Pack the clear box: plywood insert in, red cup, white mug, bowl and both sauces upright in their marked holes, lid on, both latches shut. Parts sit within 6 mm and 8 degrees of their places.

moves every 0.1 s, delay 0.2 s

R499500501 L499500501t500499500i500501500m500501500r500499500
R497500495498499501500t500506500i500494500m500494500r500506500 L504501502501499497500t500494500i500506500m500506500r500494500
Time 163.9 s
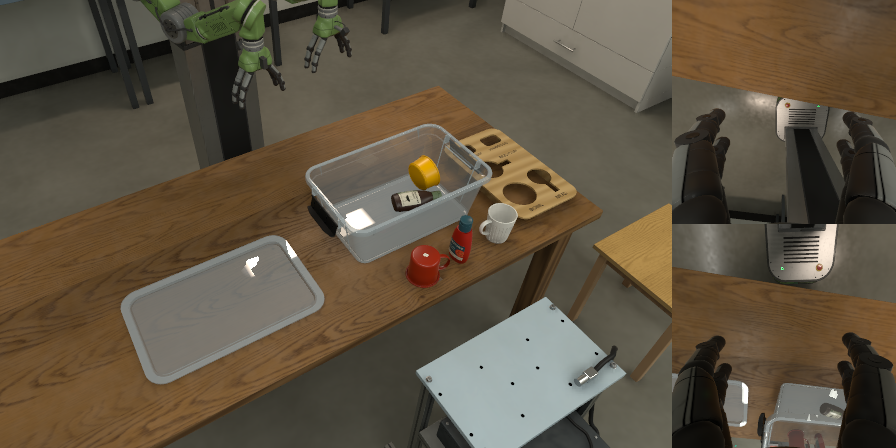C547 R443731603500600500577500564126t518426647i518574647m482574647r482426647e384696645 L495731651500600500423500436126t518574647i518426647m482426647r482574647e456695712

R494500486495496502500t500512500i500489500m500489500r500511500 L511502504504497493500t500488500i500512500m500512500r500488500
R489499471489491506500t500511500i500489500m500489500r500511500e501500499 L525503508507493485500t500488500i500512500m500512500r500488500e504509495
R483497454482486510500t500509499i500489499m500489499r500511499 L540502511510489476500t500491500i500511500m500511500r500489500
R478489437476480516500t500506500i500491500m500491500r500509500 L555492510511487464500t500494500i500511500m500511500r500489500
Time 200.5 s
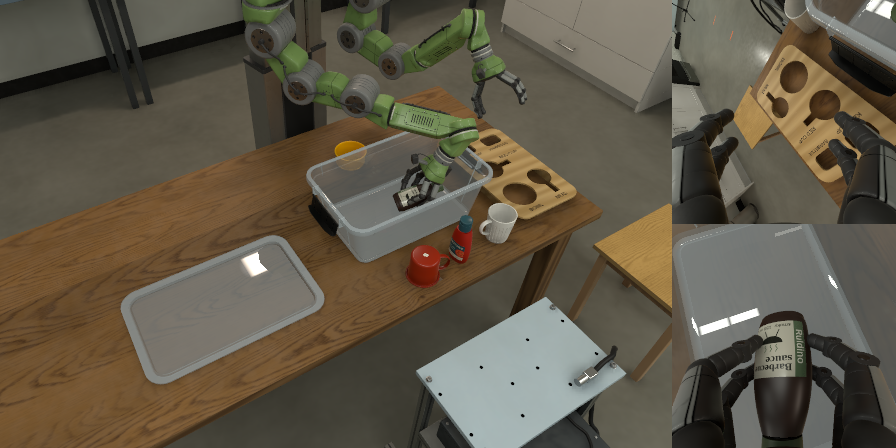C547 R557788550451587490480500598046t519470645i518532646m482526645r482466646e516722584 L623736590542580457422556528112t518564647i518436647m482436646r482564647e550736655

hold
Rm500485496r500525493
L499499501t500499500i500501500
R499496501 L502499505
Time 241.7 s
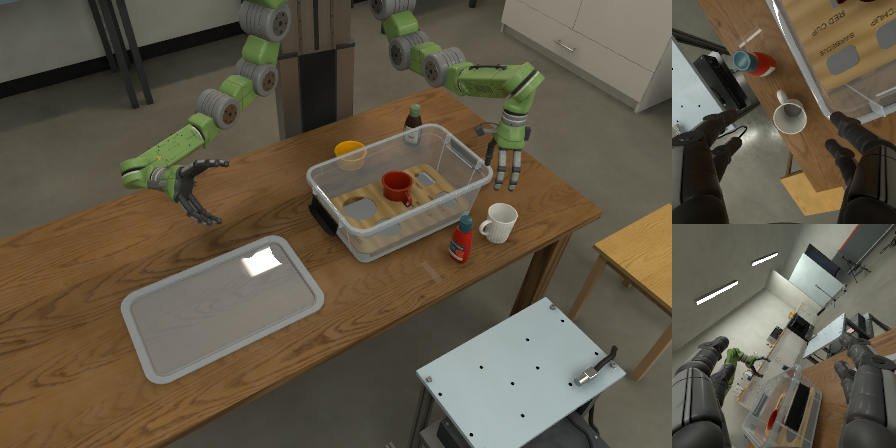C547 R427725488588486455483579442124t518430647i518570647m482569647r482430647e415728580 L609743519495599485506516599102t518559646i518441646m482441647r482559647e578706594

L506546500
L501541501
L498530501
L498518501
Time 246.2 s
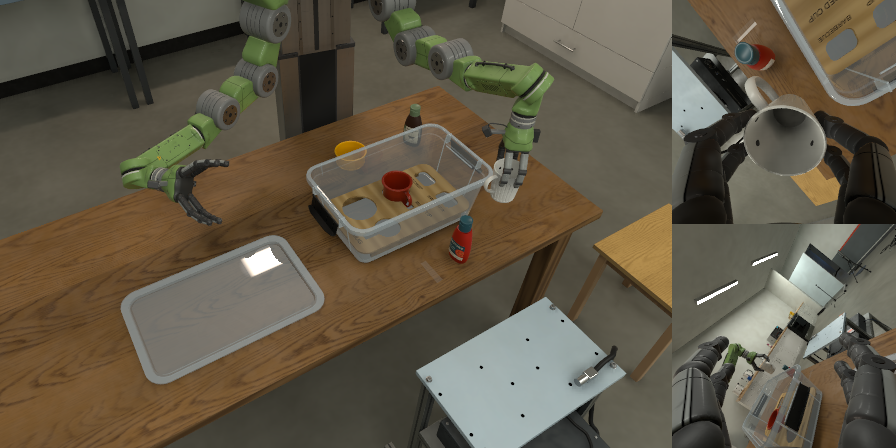C547 R427725488588486455483579441124t518430647i518570647m482569647r482430647e415729580 L609736516498599488514512598060t519540646i518463646m482463646r482541646e579697590

L445486510499499500500
L444492508499499500500
L443499506
L443504504501499501500
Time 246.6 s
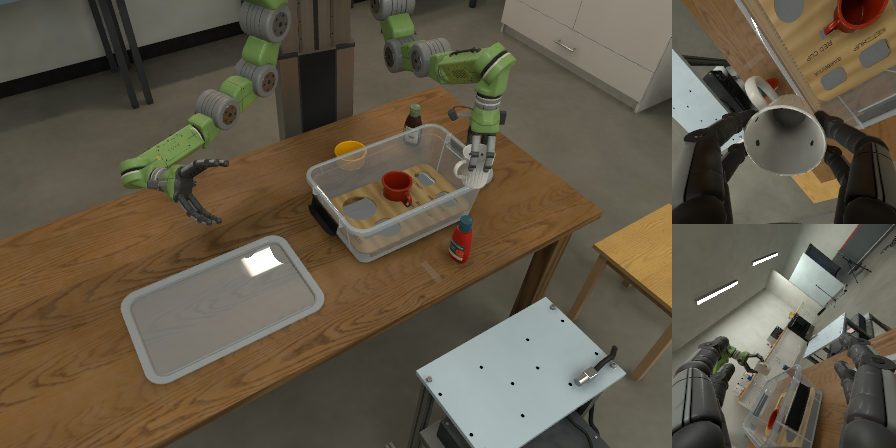C547 R426725488588486455483579441124t518430647i518570647m482569647r482430647e415729580 L587728520500599484512516598060t519540646i518463646m482463646r482541646e566699595

L443510502
L444515500502499502500
Re500499499 L446519499503499502500e476511498
L448522499503499501500
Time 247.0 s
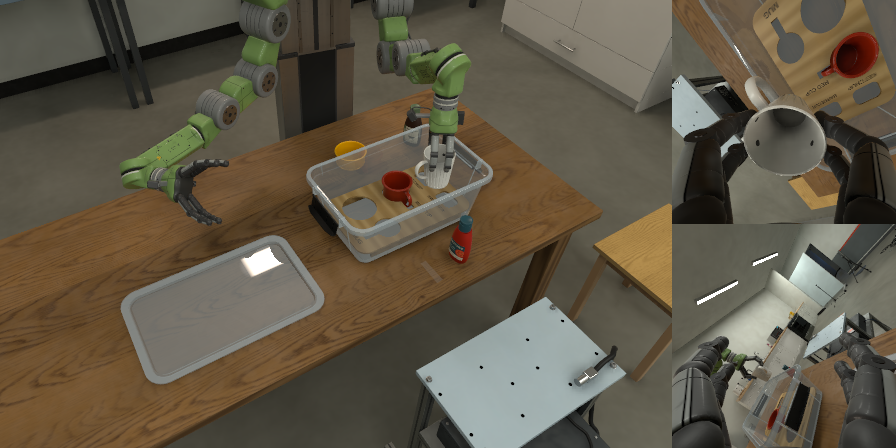C547 R427725488588486455483579441124t518430647i518570647m482569647r482430647e415729580 L562731521500599484511515598060t519540646i518463646m482463646r482541646e553701600

L454528498503500501500
L463533497502500501500
L475542495502499501500
L487547495
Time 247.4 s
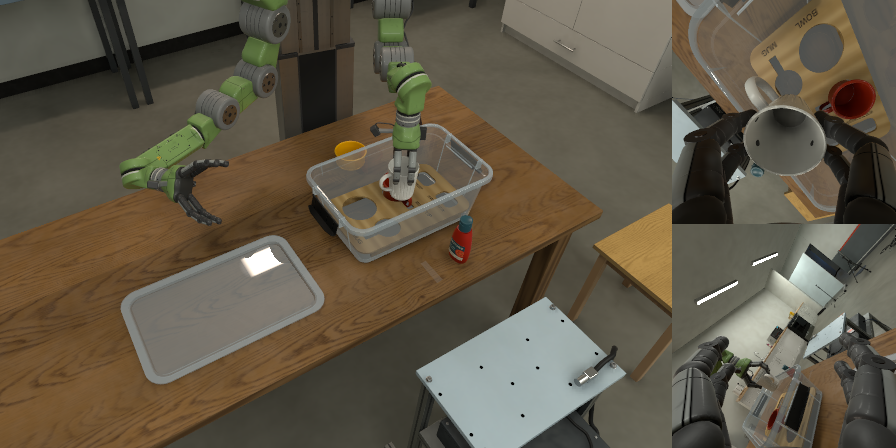C547 R426725488588486455483579441124t518430647i518570647m482569647r482430647e415729580 L541742521500599489510511599060t519540646i518463646m482463646r482541646e543706600

L495544497
L500538500500500500500
L501526501
L501515502
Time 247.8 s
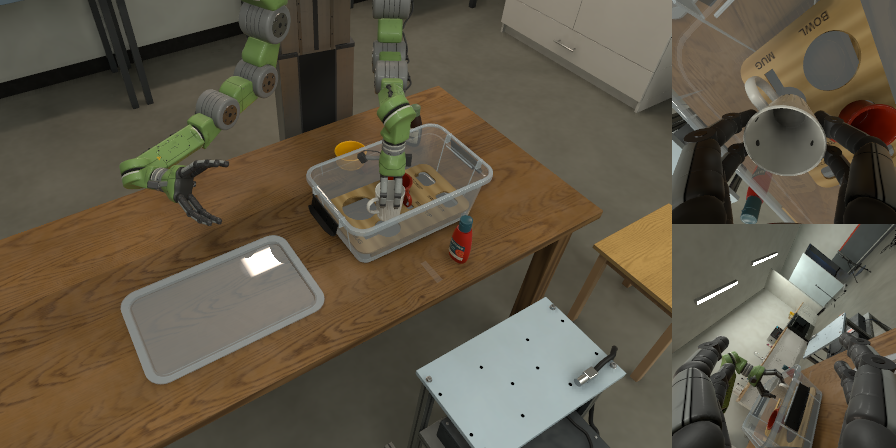C547 R427725488588486455483579442124t518430647i518570647m482569647r482430647e415729580 L535761518499600491509509599060t519540646i518463646m482463646r482541646e540716599

Re499498498 L501506502e500509500
L501502502
hold
hold
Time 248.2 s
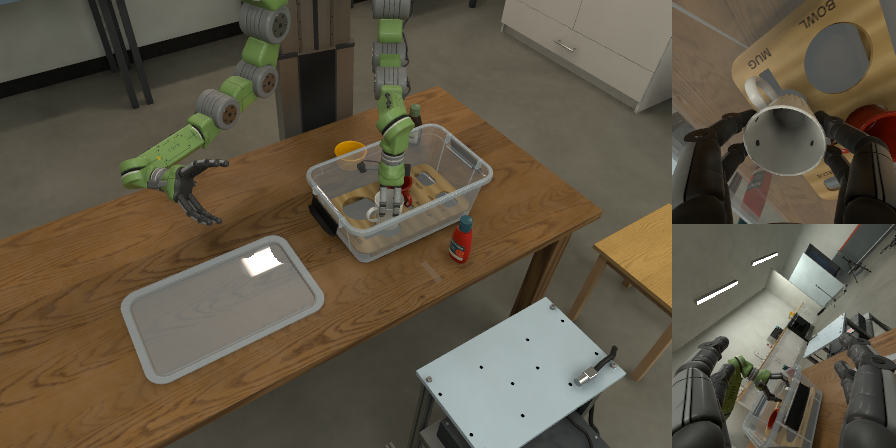C547 R426725488588486455483579441124t518430647i518570647m482569647r482430647e415728580 L535768519500600491509509599060t519540646i518463646m482463646r482541646e540722600

Re499493498 L501503501
L501507500499501501500
L501514500
L501521501
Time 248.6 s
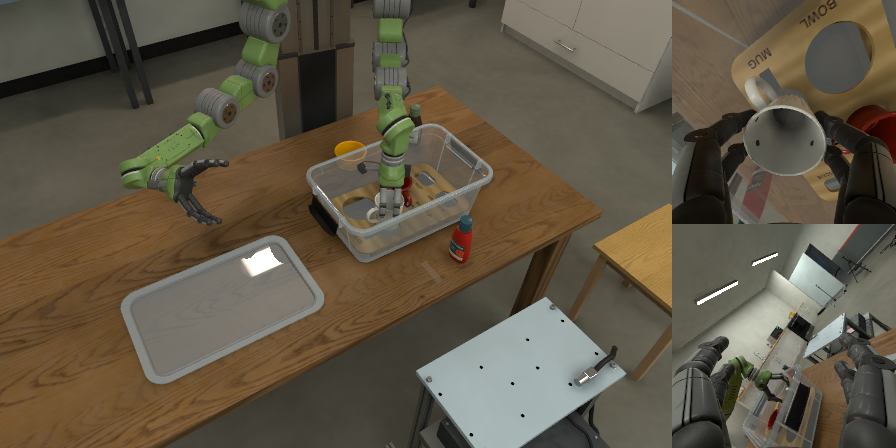C547 R426725488588486455483579442124t518430647i518570647m482569647r482430647e415727580 L535768518499600491509509599060t519540646i518463646m482463646r482541646e540722600

L501521501
L501518501
L500512501
L500507502
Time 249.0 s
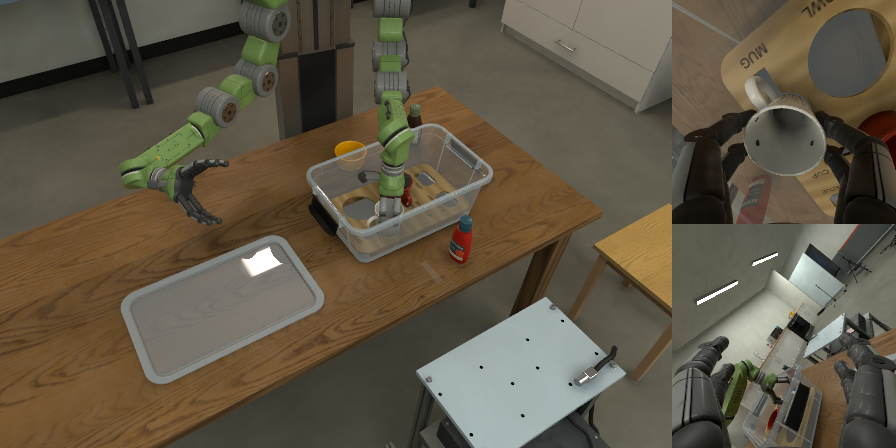C547 R427725488588486455483579442124t518430647i518570647m482569647r482430647e415727579 L536777518499600491509509599060t519540646i518463646m482463646r482541646e540726600

L500503502
hold
hold
hold
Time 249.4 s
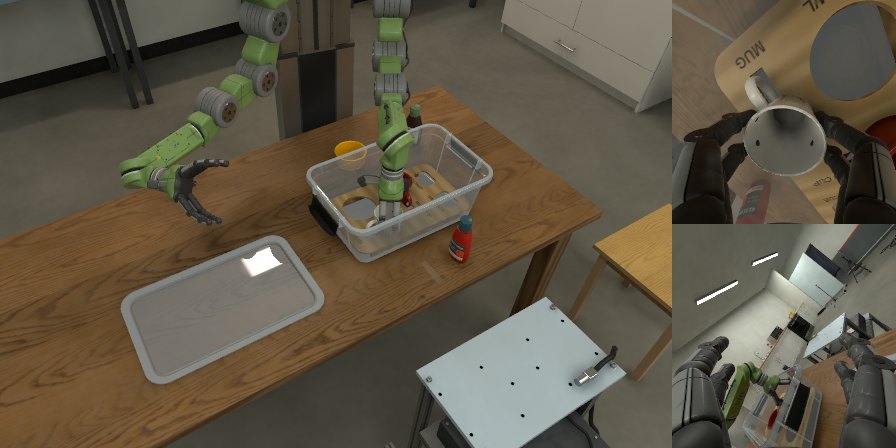C547 R426725488588486455483579441124t518430647i518570647m482569647r482430647e415727579 L535780518499600490509510599060t519540646i518463646m482463646r482541646e540728601

R504498500499500502500 Lt500491499i500512499m500512499r500487499
R507496499498500504500 Lt500500501i500500501m500500501r500500501
R513493497496501508500 Lt500501500i500499500m500499500r500501500
R520490495494501512500 Lt500502500i500499500m500499500r500501500
R528487493493502516500 Lt500502499i500498499m500498499r500501499
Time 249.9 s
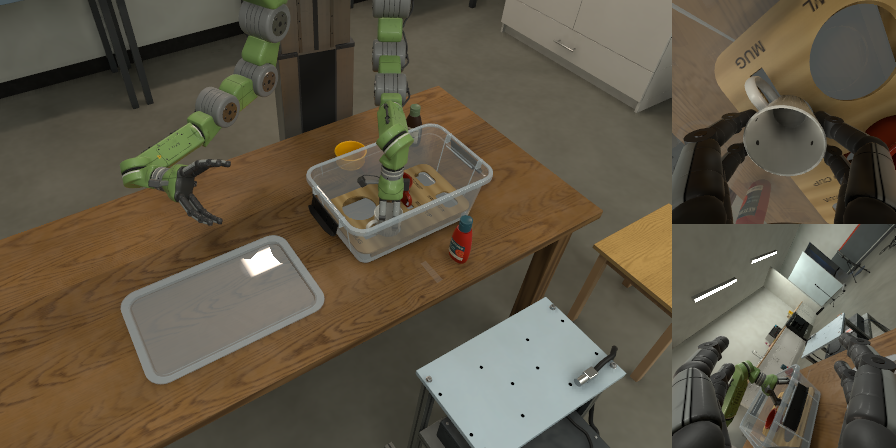C547 R428725487589488455481578440124t518430647i518570647m482569647r482430647e416727579 L535780518499600490509510599062t519541647i518463647m482462647r482542647e540728601

R533484493491502519500 L501499501t500502500i500498500m500498500r500502500
R540484496489501523500 L501494501t500508500i500490500m500490500r500509500
R546485500488501525500 L500486501t500507500i500490500
R550488508488500524500 L500474502499497500500r500505500
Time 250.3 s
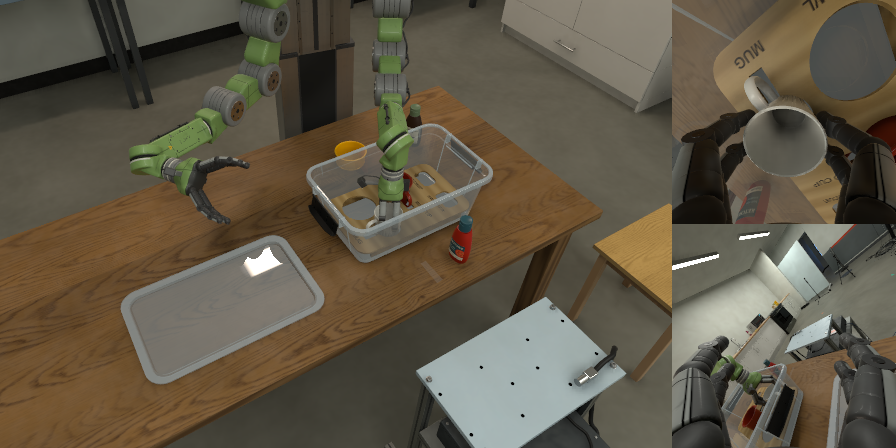C547 R439721484589504454463565434124t518430647i518570647m482569647r482430647e422726580 L535780518499600491509510599067t519543646i518460646m482460646r482544646e540728601

R551492517488498523500 L501464502498491500500i500496500
R551497525489496522500 L505455502497480501500r500499500
R551500530490495521500 L512450500495470501500
R549503533491495519500 L525454494494468502500
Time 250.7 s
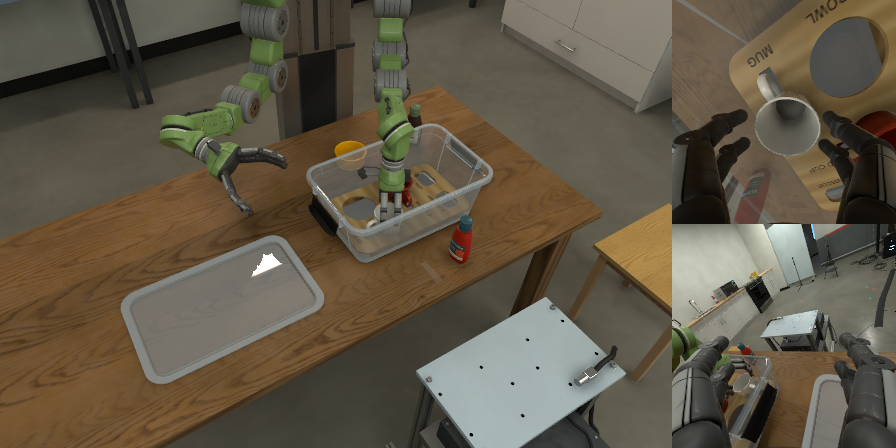C547 R460717486583528451444535425124t518430647i518570647m482569647r482430647e433727584 L536770518499599489503511599083t519550646i518451646m482451647r482551647e540724601

R546505536492494518500 L537463488494469502500
R543508540493493516500 L546471484494470503500
R539510542493492515500 L550476482493471503500
R536511546494492513500 L551480482492471503500
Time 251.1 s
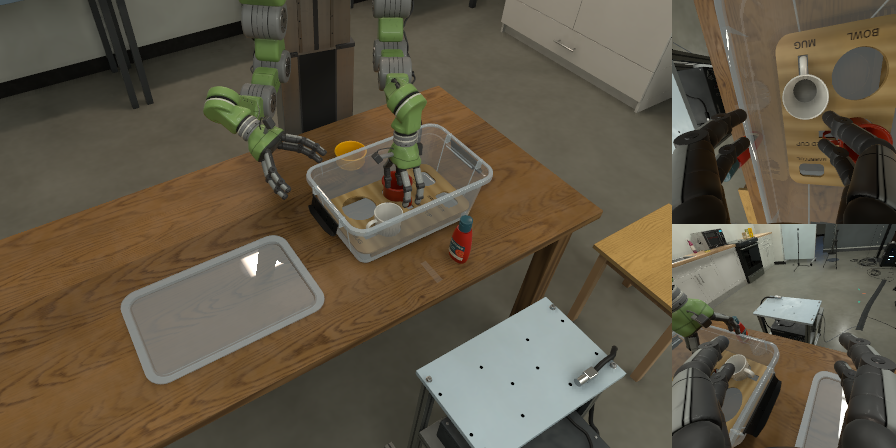C547 R481719499575545451443507418124t518430647i518570647m482569647r482430647e444731594 L545751515503598481459518589084t519550646i518450647m482451647r482550647e544713600

R533512549495492512500 L550485483492471504500
R531513550496491511500 L546490485492474504500
R531514550496491511500 L540495486492478504500
R529516550496491511500 L532498489493482503500
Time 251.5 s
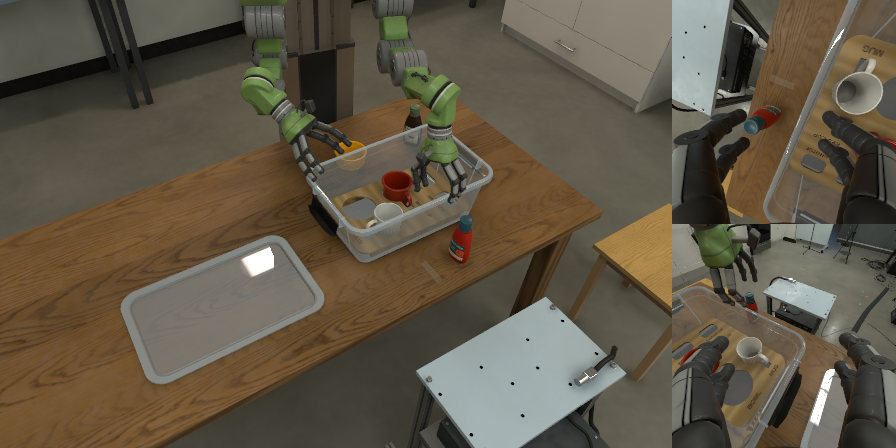C547 R497724518569555453452488413124t518430647i518570647m482569647r482430647e451736608 L567743506507596474424522561084t519550646i518450647m482451647r482550647e552706595

R527516550497491511500 L525500492495486502500
R522518551497490511500 L516501494496491501500
R516520552498490510500 L510500496497494500500
R509522553499489510500
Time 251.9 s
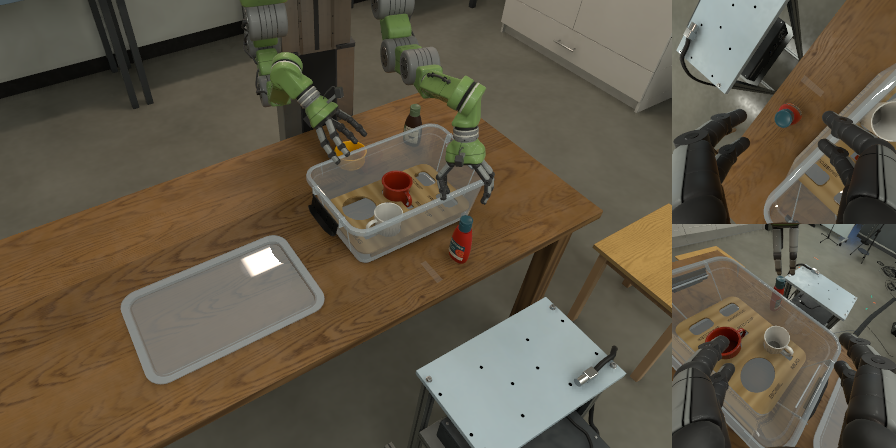C547 R510730539564564457465474410124t518430647i518570647m482569647r482430647e452740622 L582741500509595469409521535084t519550646i518450647m482451647r482550647e559703592

R504523554499489510500 L500499501
R500525554500489509500
R498526554500489509500
R497526555500488509500
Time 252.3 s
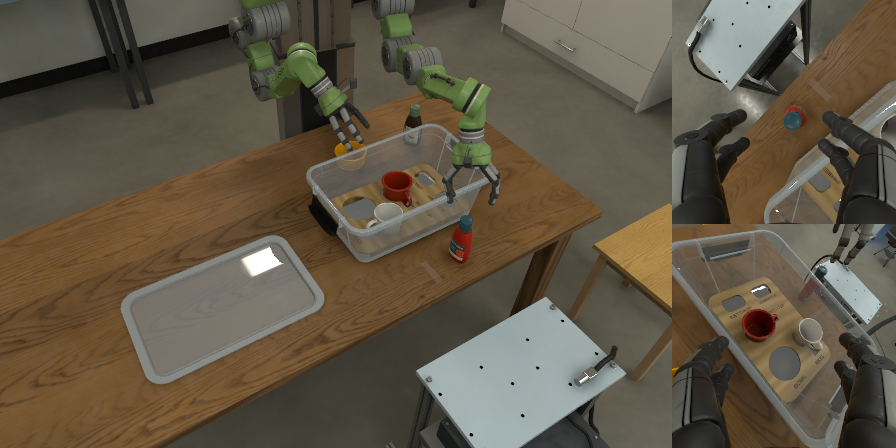C547 R515739561559572463483466407124t518430647i518570647m482569647r482430647e445742635 L584741499511594467407521529084t519550646i518450647m482451647r482550647e560703592

R497527555500488509500
R497527553501488510500
R497526549501488512500 Le501505498
R498525539502487514500
